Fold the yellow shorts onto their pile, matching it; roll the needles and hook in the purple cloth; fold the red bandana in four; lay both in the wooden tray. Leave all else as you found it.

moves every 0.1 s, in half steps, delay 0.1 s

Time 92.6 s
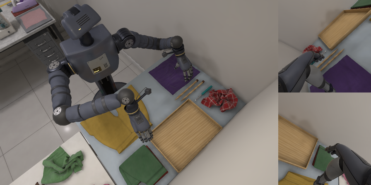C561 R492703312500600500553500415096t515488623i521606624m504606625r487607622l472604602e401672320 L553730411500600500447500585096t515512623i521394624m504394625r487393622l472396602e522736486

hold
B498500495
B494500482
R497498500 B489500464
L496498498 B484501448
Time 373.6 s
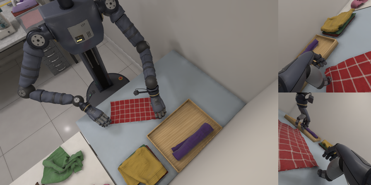C561 R430748338548582467567442454041t515518624i521575625m504574625r487575622l473577609e313704373 L509747349502600493468507595041t515481624i521426625m504425625r487425622l472423610e492709454

R487476490506490508500 L502474506500494500500
R490472490506492508500 L501472504500496500500e510492503
R494472492506492508500 L500474507500496500500e511492502
R497472492503492508500 L500474507500496500500
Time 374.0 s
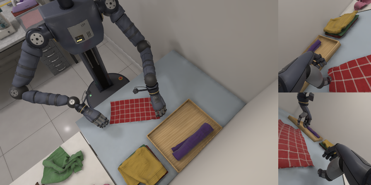C561 R428743336545586474574448456040t515519624i521574625m504574625r487575622l473577609e311694367 L509741350503600493465507593040t515481624i521425625m504425625r487425622l472423610e493708455

R496476495502494506500 L500480507500496500500
R499480498504496505500 L501482504
R500486500 L500490503500498500500
R502490499501498502500 L500494500
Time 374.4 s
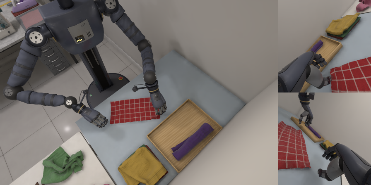C561 R427738335542588477577452458040t515519624i521574625m504574625r487575622l473577609e311687362 L509737351503600493463507593040t515481624i521425625m504425625r487425622l472423610e494708455

L500496500
hold
hold
hold
Re498506504
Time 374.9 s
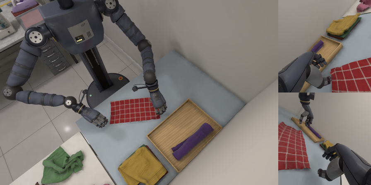C561 R427738335542588478578453459040t515519624i521574625m504574625r487575622l473577609e311685361 L509736351503600493462507592040t515481624i521425625m504425625r487425622l472423610e494707455

Re496522515
Re495536524
Re494542529
Re497544532
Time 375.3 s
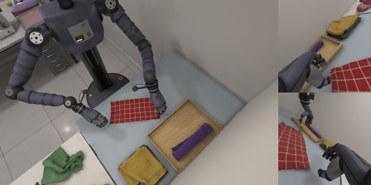C561 R427738335542588478578453459040t515519624i521574625m504574625r487575622l473577609e310689364 L509736351503600493462507592040t515481624i521425625m504425625r487425622l472423610e494707455

Re499544533
Re502546536
Re506548538
Re508550541
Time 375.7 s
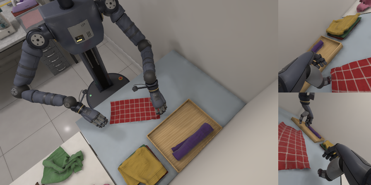C561 R427738335542588478578453459040t515519624i521574625m504574625r487575622l473577609e310699371 L509736351503600493462507592040t515481624i521425625m504425625r487425622l472423610e494707455

Re512552543
Re517552547
Re522554551
Re523546545
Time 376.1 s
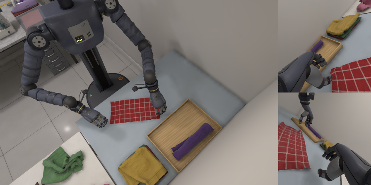C561 R427738335542588478578453459040t515519624i521574625m504574625r487575622l473577609e312709380 L509736351503600493462507592040t515481624i521425625m504425625r487425622l472423609e494708455

hold
hold
R502496499501498502500t500498500i500502500m500502500r500502500l500502500 L496500505500498500500t500502500i500498500m500498500r500498500l500498500
R504494499504496505500t500494500i500506500m500506500r500506500l500506500 L493500510501494502500t500506500i500494500m500494500r500494500l500494500
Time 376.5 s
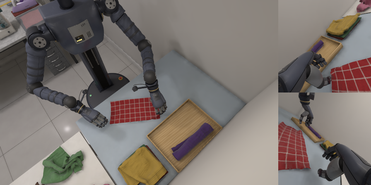C561 R427738335542588478578453459040t515519624i521574625m504574625r487575622l473577609e315715386 L509736351503600493462507592040t515481624i521425625m504425625r487425622l472423609e494708455

R510488500506492511500 L486500518500488503500
R514484502509488516500 L481500524498484504500
R521482502511484519500 L474500532498478504500m500499500
R528484501513482520500 L469500535498474504500
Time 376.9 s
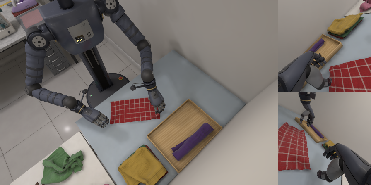C561 R429736335536592484583460461051t515514624i521580625m504580625r487581622l473582609e317711379 L506736355501600493455507589051t515486624i521420625m504420625r487420622l472417610e493710458

R534486502514480522500 L465500533498474504500
R538490504517480523500 L465500533499474506500
R542494506517480523500 L465502531499474506500
R544496505514478522500 L465502531499472506500
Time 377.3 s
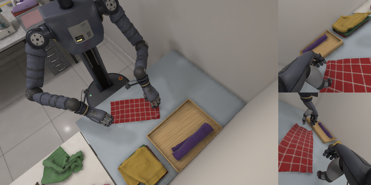C561 R435733337522598498593478471052t515513624i521580625m504580625r487581622l473583609e328706368 L499736362500600491438507578052t515486624i521420625m504419625r487419622l472417610e488716462

R545498507511476519500 L464500529499472506500
R548500507509476516500 L465502526498472504500
R552506509506472508500 L462506523498474504500
R556512511505468504500 L461512521498474504500
